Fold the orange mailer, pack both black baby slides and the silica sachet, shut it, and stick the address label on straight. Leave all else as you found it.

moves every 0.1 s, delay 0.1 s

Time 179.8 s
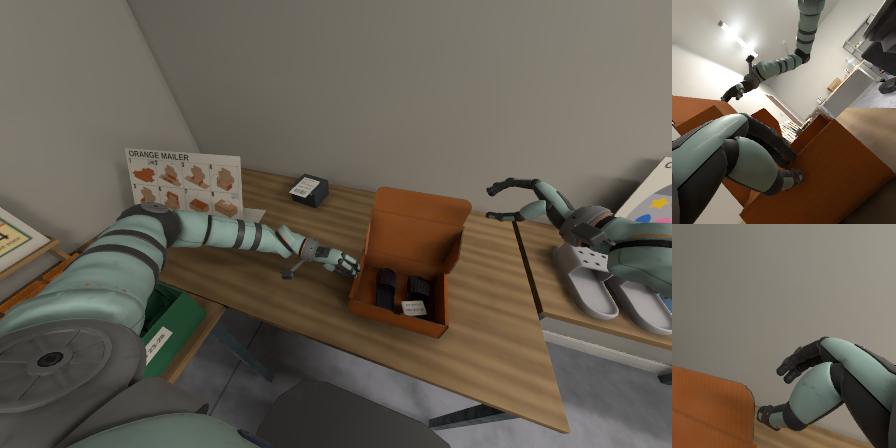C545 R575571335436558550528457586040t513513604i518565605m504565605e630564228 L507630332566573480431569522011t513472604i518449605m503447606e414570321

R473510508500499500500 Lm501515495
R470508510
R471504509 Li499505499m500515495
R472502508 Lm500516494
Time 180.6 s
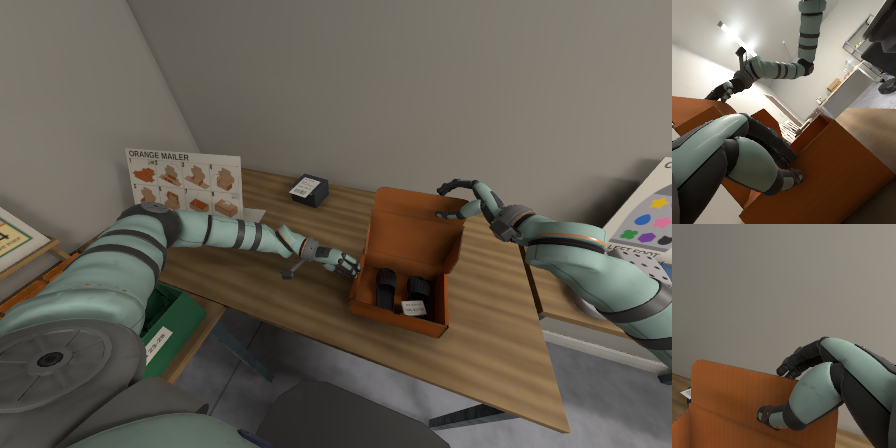C545 R552576342435558549527457586040t513513604i518565605m504565605e620581244 L507630332566573479431569523011t513472604i517450605m502447606e414570321

Li500504499
hold
Lm501518492
Rt500504500i500497500m500497500
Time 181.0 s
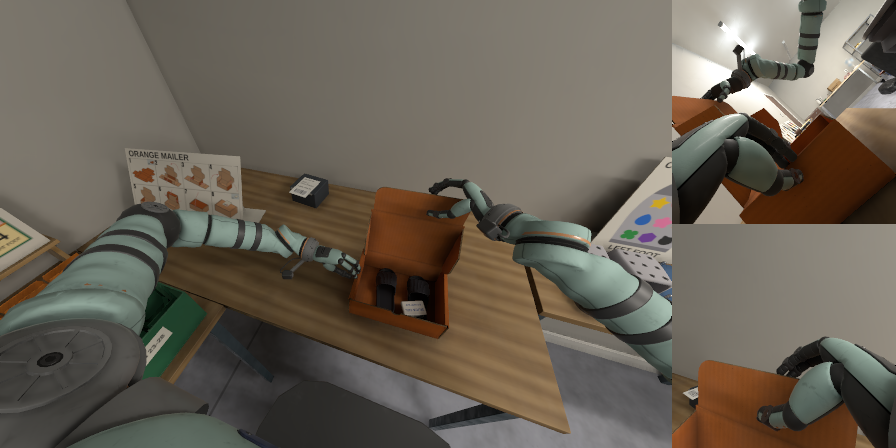C545 R550576342435558549527457586040t513513604i518565605m504565605e617583246 L507630332566573479431569523011t513472604i518450605m503447606e414570321

Rt500506500i500495500m500495500
R500499501i500495500 Li500503499
Rt500505500i500495500m500495500
Rt500504500i500495500m500495500 Li500502499m505517492
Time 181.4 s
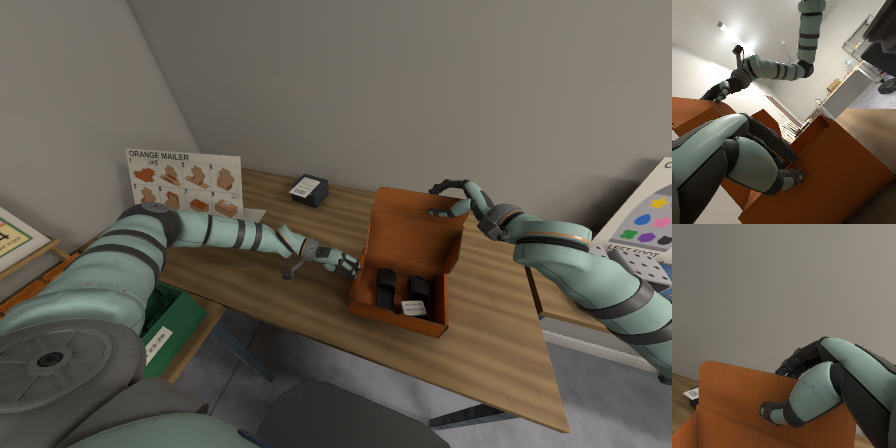C545 R550576342435558549527457586030t513518604i518561605m504561605e617583247 L507630331566573479431569523010t513472604i517451605m499449605e414570321

Rt500504500i500495500m500495500
Rt500504500i500495500m500495500 L500510500i500502499m503518492
Rt500504500i500495500m500495500
Rt500504500i500495500m500495500
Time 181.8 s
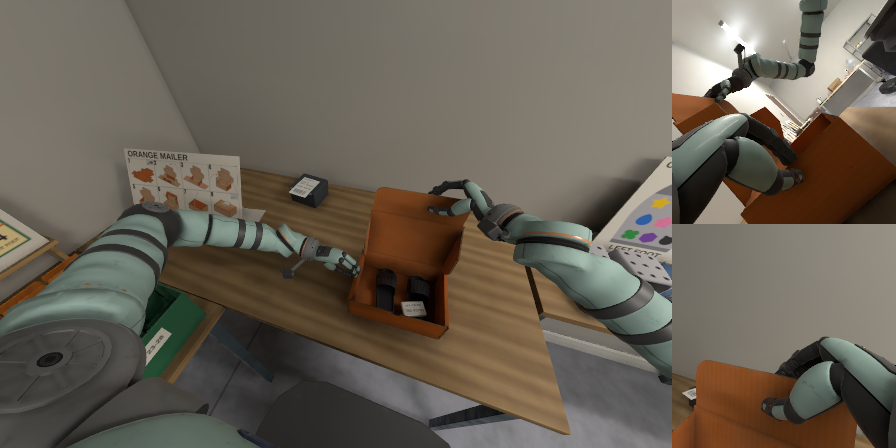C545 R550576342435558549527458586019t513523605i518555605m504554605e617583246 L507630332566573479431569522010t513472604i518451605m509448605e413570320

Rt500504500i500495500m500495500 Lm495518492
Rt500505500i500495500m500495500 Li499501500
Rt500505500i500495500m500495500 Li499500500m495519492
Rt500505500i500494500m500495500
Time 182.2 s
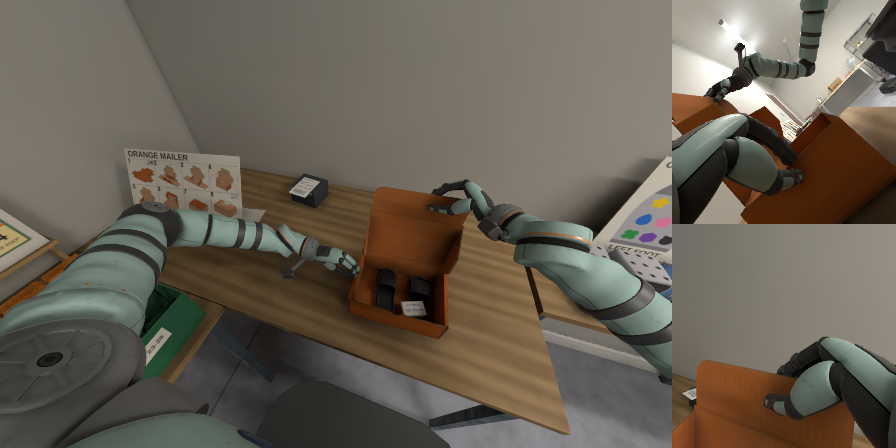C545 R550576342435558549527457586008t513528605i518549606m504548605e617583246 L507630332566573479431569522010t513472604i518451605m509449605e413570320

Rt500505500i500494500m499495500 Li499500500
Ri500497500m500495500
Rt501510496i499493496m500498498
Rt502519492i499486493m500496497 Li501500500
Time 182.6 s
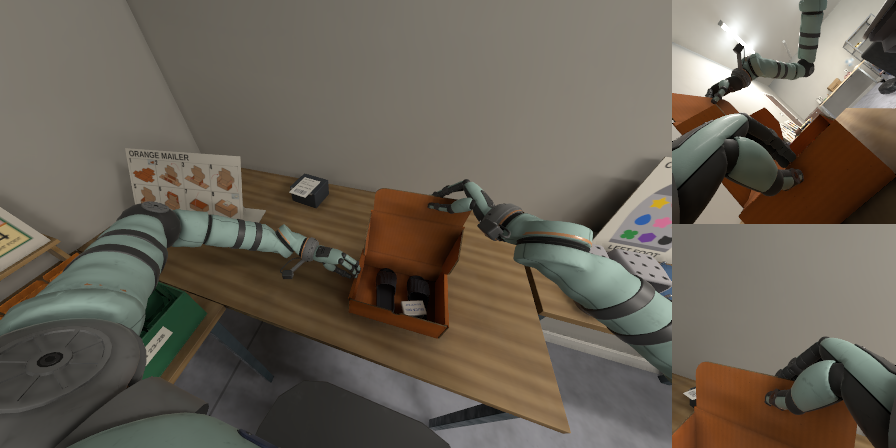C545 R550576342435558549527457586002t513530605i518546607m504543606e617583246 L507630332565573479431569522010t513472604i517450605m505448605e414570321

Rt503526486i499482490m500495495
Rt502524488 Lm499520492
Rt502524488i498481491m501494497
R500499499501500500500t502523489 Lm499521492
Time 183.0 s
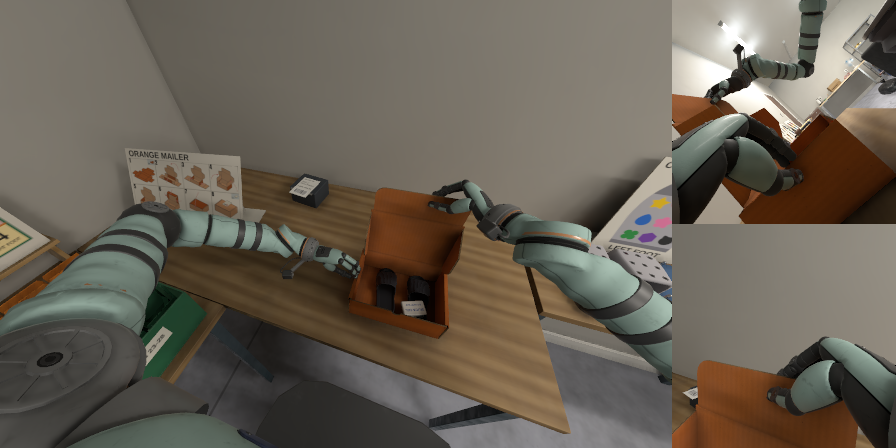C545 R550576342435558549527458586000t514534603i516545605m503542603e617583246 L507630332566573479431569522011t513472604i518449605m506448605e414570321

R498502492507500498500
R495505484513500496500e495524482
R495507483515500495500 Li500500501m500521491
R496510486516500495500
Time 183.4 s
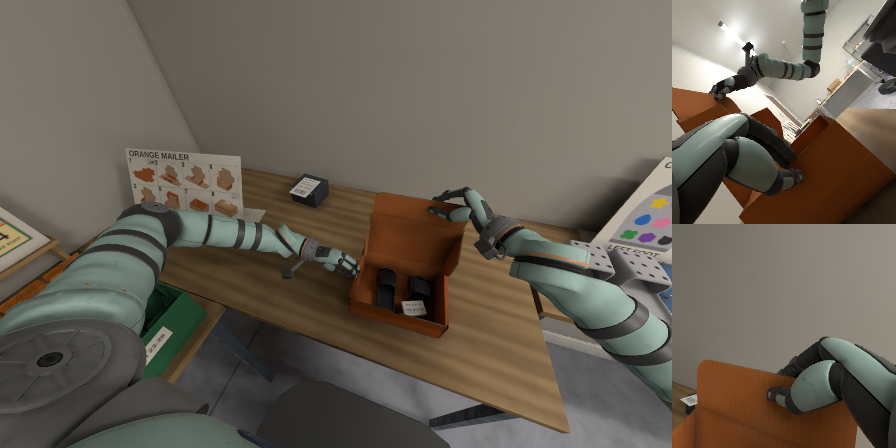C545 R549577338437554556525445580000t514534604i517545606m504542604e616588243 L507630332566573479431569523011t513472604i518449605m504448606e414570321

R497512489516500495500
R497514493516500495500t499521490i499480490 Lm503521490
R498517495516501495500 Li500500499
R498518496516501495500t500521489i499480490
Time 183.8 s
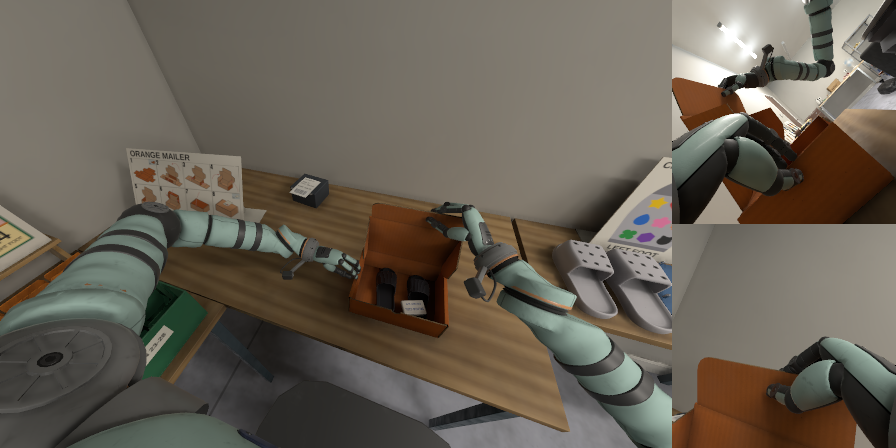C545 R547580333441542569520425563000t517537603i518547606m504543604e610601234 L507630332566573480431569523010t513472604i518449606m501449606e414570322

R499521499515500495500
R500524501515500495500
R500525503515501495500 Lm505520490
R500523503515501495500
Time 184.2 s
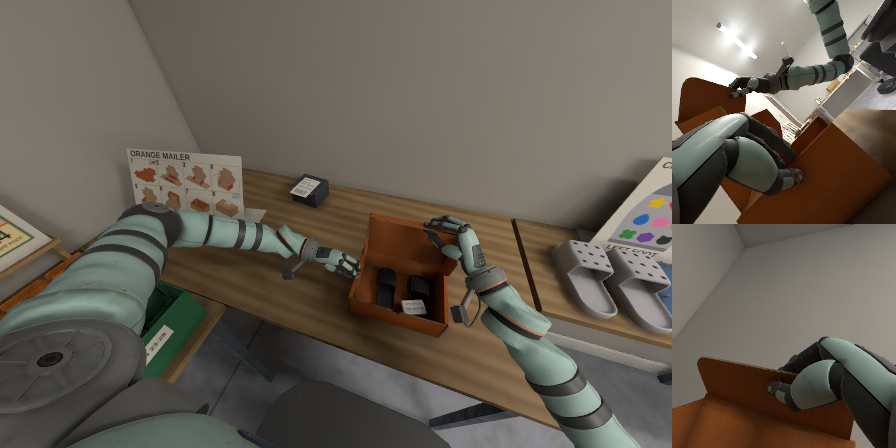C545 R546586330444528578513410542000t517538602i518547606m504547606e598614225 L507630332566573480431569524010t513472604i518449605m500449605e414570322

R500522503515500495500t500520489i498480491m500487494
R501523505515500495500 Lm504520490
R502523508514500495500t502523488i498483492
R502521509513500496500
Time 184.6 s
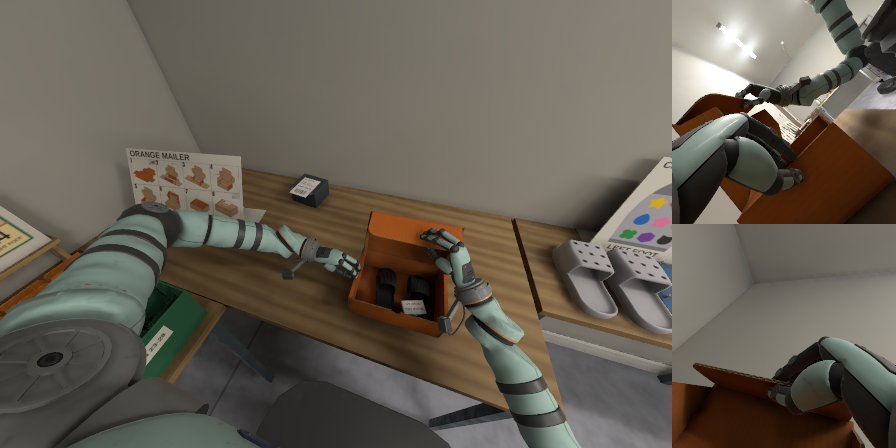C545 R546593330446512583506402518000t515535603i518545606m506549607e583622221 L507630332566573480431569524010t513472604i518449605m502449605e414570322

R501514507507500498500t504524487i498485493m498485493
R501508505501500499500
Rt505524487m497483492 Lm502520490
hold
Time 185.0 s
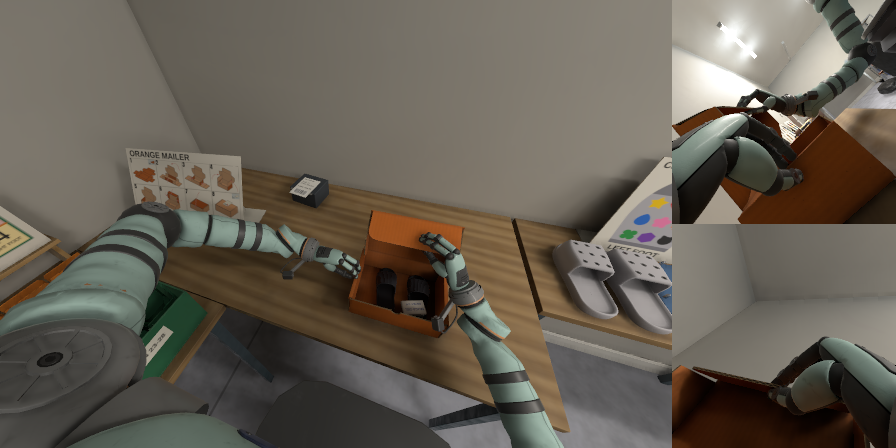C545 R546596331446504584503400506000t513535603i515545606m508550607e577624223 L507630332566573480431569523010t513472604i518449605m503449605e414570321

R501504503t506518492i501487495m497486494 Lm502520490
R501501501495500500500t502506498i501496499m499496499
R500498498493500501500t500499500i500501500m501500500
R500496497493501502500t501499500m502501500
